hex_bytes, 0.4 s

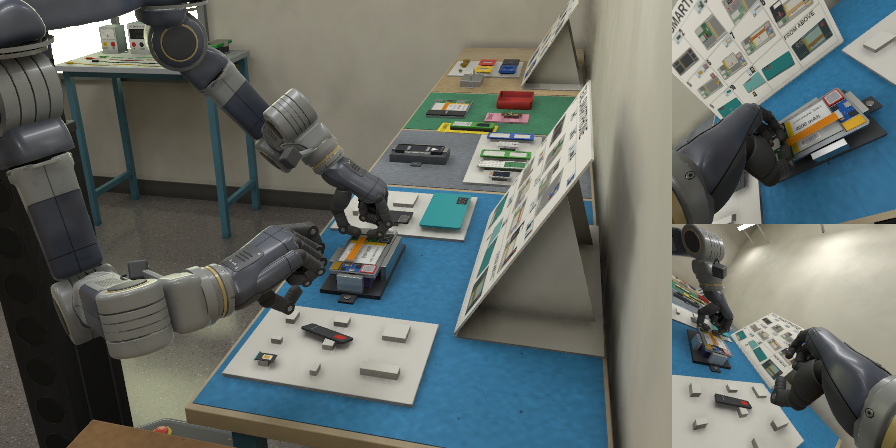R -46 407 759, 60 64 48, 50 -77 40, 18, tips 17 24 107, 17 70 108, 6 44 74, -10 40 66, -22 39 59. L 30 490 1046, 4 100 -2, -97 4 25, 2, tips 18 -34 106, 19 -57 108, 7 -44 64, -10 -41 58, -21 -40 53. Base. Camera 528, -2 40 91, 100 4 0

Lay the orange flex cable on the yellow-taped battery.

800800800800800800CF78008008008008008008008008008008008008008008007FE80182A800800800FFF8008008007FC7F480C800800800800800800800800800800800800
